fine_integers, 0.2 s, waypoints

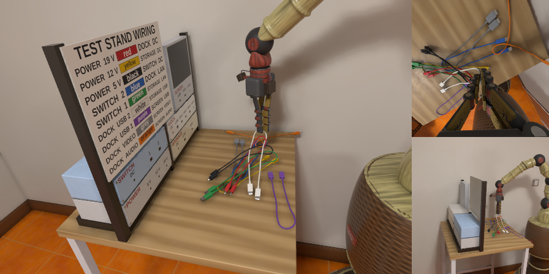R 448 -228 134, -2 3 -100, -66 -75 -1, 3. Base. Camera 515 573 549, 14 -87 -48, -99 -10 -10
44793,-22797,13429,-29180,10938,412,301,0,0,0

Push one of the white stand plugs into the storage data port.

44678,-24642,16153,-29001,11455,568,15,24,1,0
